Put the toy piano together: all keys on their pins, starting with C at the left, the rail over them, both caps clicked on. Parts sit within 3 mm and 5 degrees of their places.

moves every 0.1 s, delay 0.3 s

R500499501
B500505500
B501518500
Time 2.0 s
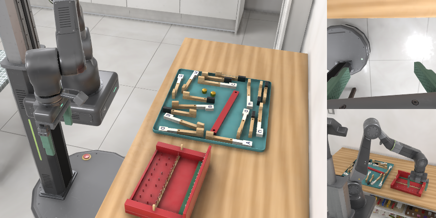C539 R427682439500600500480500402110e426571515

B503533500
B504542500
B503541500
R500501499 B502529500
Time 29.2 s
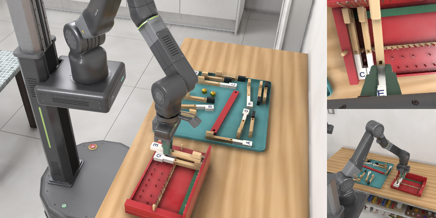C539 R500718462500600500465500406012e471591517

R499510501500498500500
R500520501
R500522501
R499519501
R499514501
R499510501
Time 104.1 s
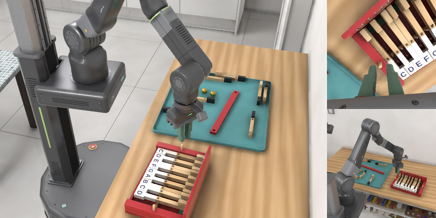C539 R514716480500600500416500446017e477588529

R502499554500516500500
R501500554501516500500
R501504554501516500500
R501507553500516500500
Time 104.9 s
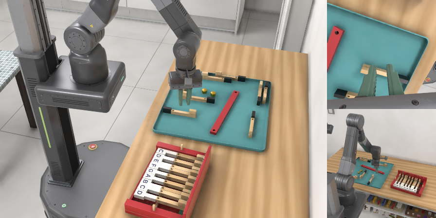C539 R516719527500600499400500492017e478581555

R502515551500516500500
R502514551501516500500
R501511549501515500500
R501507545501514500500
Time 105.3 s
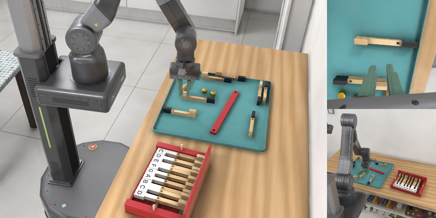C539 R517727553500600499402500519017e484583568

R501504535501511499500
R501502524500508499500
R500500512500504500500
hold
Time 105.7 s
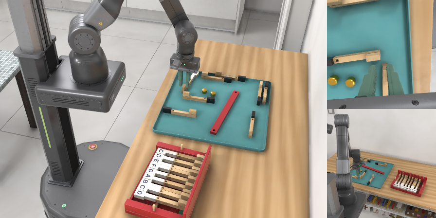C539 R518730570500600500407500536017e486585581

R499499500
hold
hold
hold
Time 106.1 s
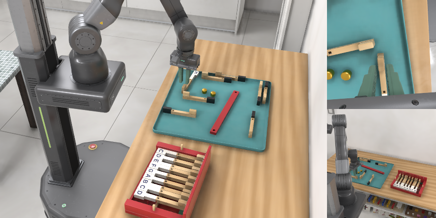C539 R518730573500600500408500539017e486585583

hold
hold
R499500498
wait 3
R500507500500500500503
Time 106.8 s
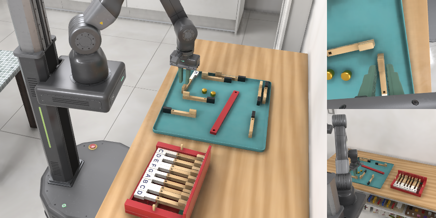C539 R518730572500600500408500539017e486585583

R500514499
R500514499
R499510500
R499505500
hold
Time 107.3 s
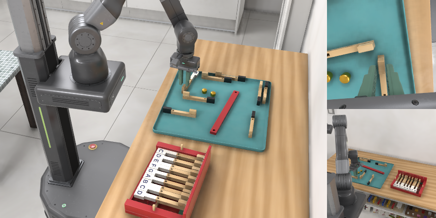C539 R518735572500600500408500539020e490589583

hold
hold
hold
R499500500500500500480
hold
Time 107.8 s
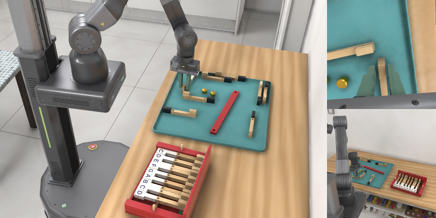C539 R518737572500600500408500539020e492590584

hold
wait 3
R499493500
R499482500
R498470498500499500500
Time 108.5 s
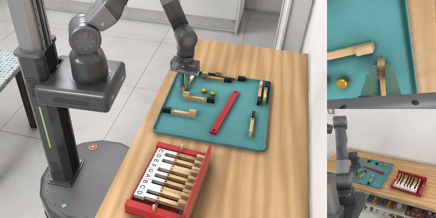C539 R518737572500600500408500539011e492590584

R498460496500496500500
R498457487501491500500
R498461472500487500500
R497472458500486500500
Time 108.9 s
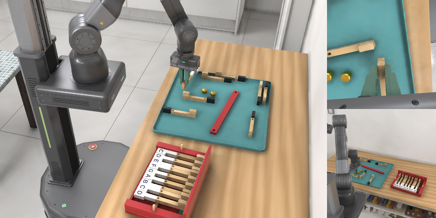C539 R518725572500600500407500536011e481582581

R497484451500485500500
R497493447500485500500
R497497446499485500500
R496499446499485500500
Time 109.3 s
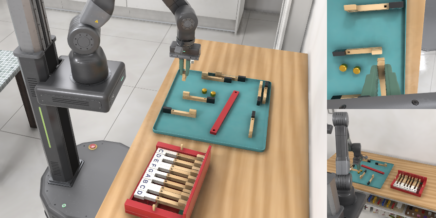C539 R517712558500600501402500519011e470575570

R496500446499485500500
R497501445499484500500
R497501446499484500500
R496500446499485500500
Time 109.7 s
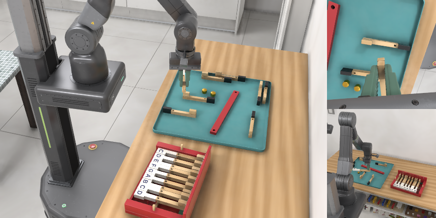C539 R516711535500600501400500495011e471576559

R496500446499485500500
R496500446500485500500
R496500446500485500500
R497500446499485500500
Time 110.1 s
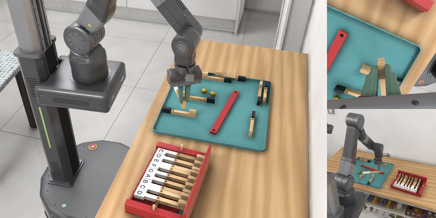C539 R514711511500600500404500472011e472579546

R497500447499485500500
R496500447499484500500
R496500447499484500500
R496500447500485500500
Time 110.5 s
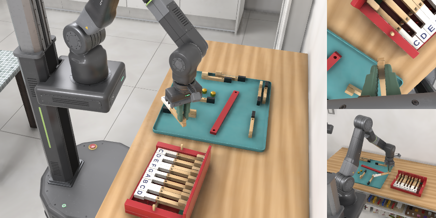C539 R513711486500600501413500451011e474584532

R496500448500485500500
R496501448499485500500
R496502448499485500500
R497503448499485500500
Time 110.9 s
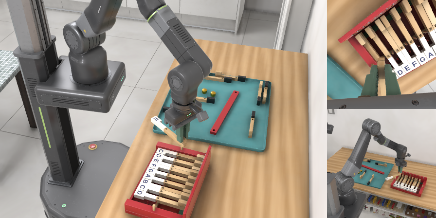C539 R511712462500600501427501431011e474592518

R497504448499485499500
R496503449500485499500
R496502451500486500500
R497501459499489500500
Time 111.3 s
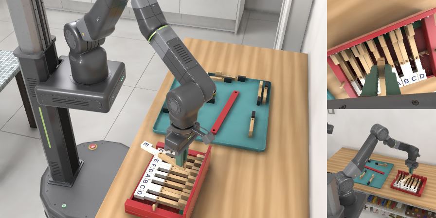C539 R510713438500600500445500416011e475603505

R498500471499491500500
R498499483499494500500
R499499494
hold
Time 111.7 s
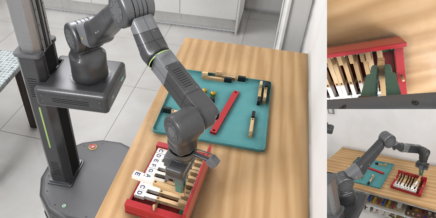C539 R508714417500600501464501407011e475615494

hold
hold
hold
hold
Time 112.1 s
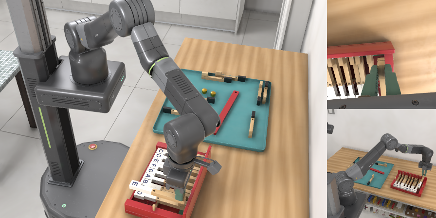C539 R508714415500600500466500406011e475617493

hold
R499499502
R499499503
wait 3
R499509501
R499520501
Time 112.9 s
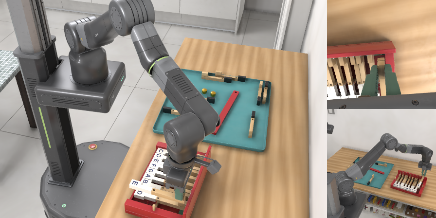C539 R508714416500600500466500406011e475616493

R499522501
R499518501
R499514501
R499511501
R500508501
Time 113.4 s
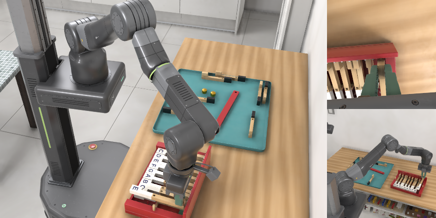C539 R508722416500600500466500406011e477621491

R500508501
R499508501
R499507501
R499505501
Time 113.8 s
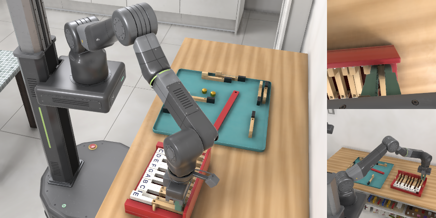C539 R508728416500600500466500406011e477623490

R500504501
R499502501
R499500501
hold
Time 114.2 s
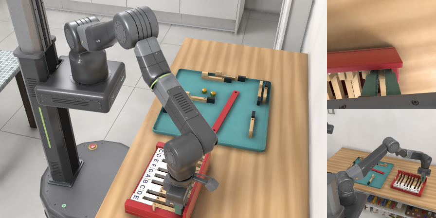C539 R508731416500600500466500406011e478625489

hold
R500499502500500500510
R500499502500500500506
R499499501
hold
R499493501
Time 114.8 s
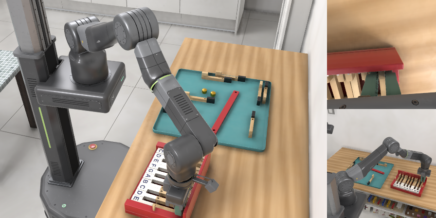C539 R508732416500600500466500406011e478625489

R499482501
R499473508
R498468520
R497471534500499500500
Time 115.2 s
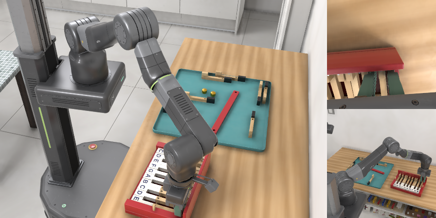C539 R508730416500600500466500406017e477623490

R497480545
R497490551500499500500
R496496553
R496498553500499500500
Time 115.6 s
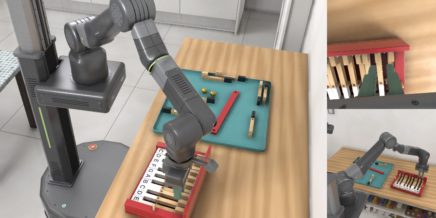C539 R507718426500600500467500406017e475608500

R496499553
R496499553501499500500
R496499553
R496499553500499500500
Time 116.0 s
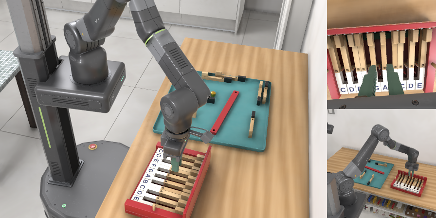C539 R506716449500600499468499405017e474595513

R496499554500499500500
R496499554
R496499553501499500500
R496500553
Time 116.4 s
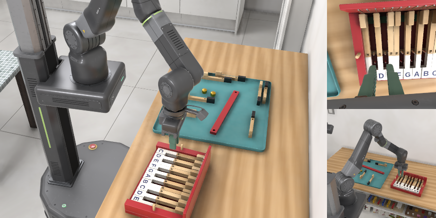C539 R505716473500600499469500405017e472587526

R496503553500499500500
R496508552500499500500
R496514550
R496519548501499500500
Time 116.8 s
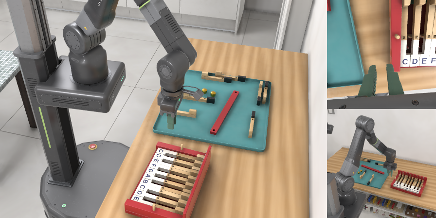C539 R503717496500600500470500405017e472581539

R496521548
R496519547500499500500
R496515545
R497510539501499500500
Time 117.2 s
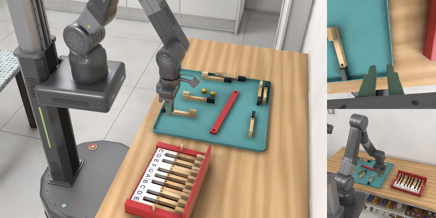C539 R502724518500600500472500404017e477581548

R497506529
R498502518
hold
hold
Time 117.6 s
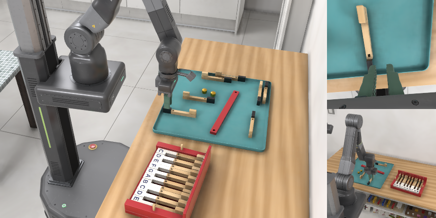C539 R501730536499600500473500404017e483583558

hold
hold
R499500501
hold
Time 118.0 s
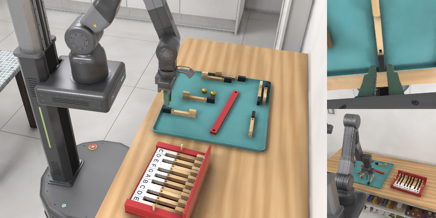C539 R501730539500600500473500404017e483583559

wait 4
R500500499
hold
hold
hold
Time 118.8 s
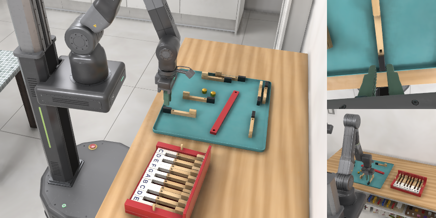C539 R501730539500600500473500404017e483583559

R499509500500499499503
R498518501
R499519501
R500514500
R499507500
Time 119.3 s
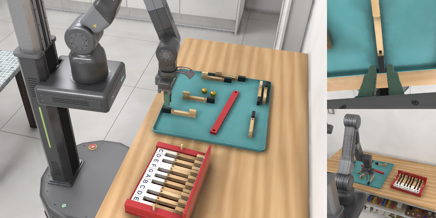C539 R500733539500600500474500404018e487586558

hold
hold
R500499500
hold
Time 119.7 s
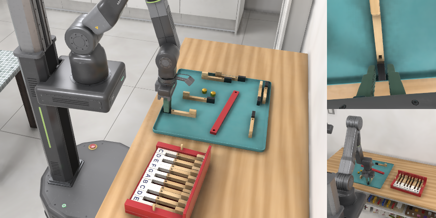C539 R500739539500600500474500403020e492590557

hold
R499500500500500500480
hold
hold
hold
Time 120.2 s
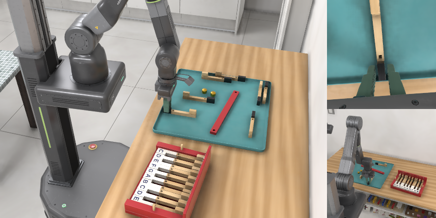C539 R500739539500600500474500403020e492590557

R499494500
R499484500
R499472500
R500461499
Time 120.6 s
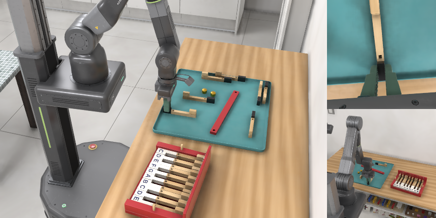C539 R500738539500600500474500403012e491589557

R500458490500501500500
R500462477500502500500
R500471464
R501481456499502501500
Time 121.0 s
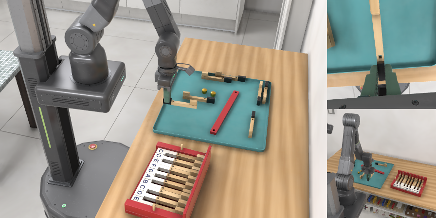C539 R501722537501600500473500404011e474578559

R501491452
R501498450499502500500
R501502449
R501504450500501500500
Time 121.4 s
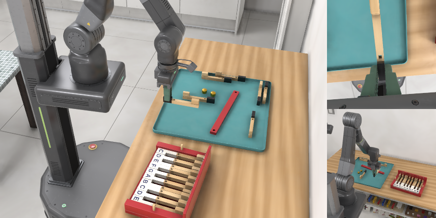C539 R501713519500600500471500404011e467575551

R501504451500502500500
R501504450499502500500
R501504452
R501503456499501500500
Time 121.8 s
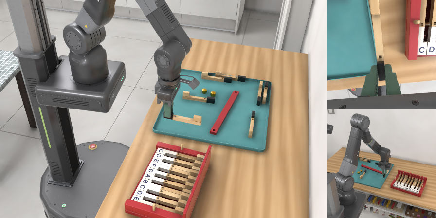C539 R502715494500600501468501405011e469580538

R500501464499502500500
R500500474
R500499484
hold
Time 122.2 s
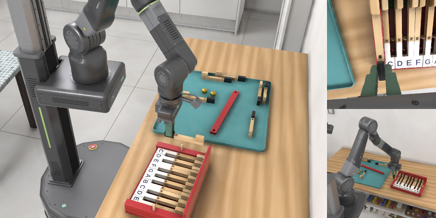C539 R502716477500600500466500406011e471586527

hold
hold
hold
hold
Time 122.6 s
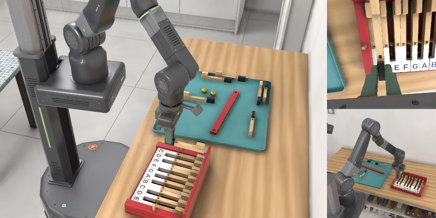C539 R502716473500600500466500406011e471587524

hold
hold
hold
R499499502
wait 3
R499507501
R499515501500499499500
R499517501
R499515501
R499512501
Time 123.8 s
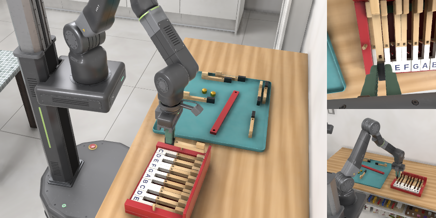C539 R502719473500600500466500406011e473589523

R500509501
R500508501
R500508501
R499509501
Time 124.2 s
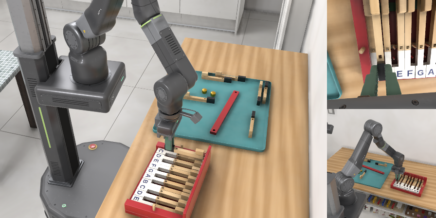C539 R502725473500600500467500406011e475592520

R499509501
R499508501
R499507501
R499507501
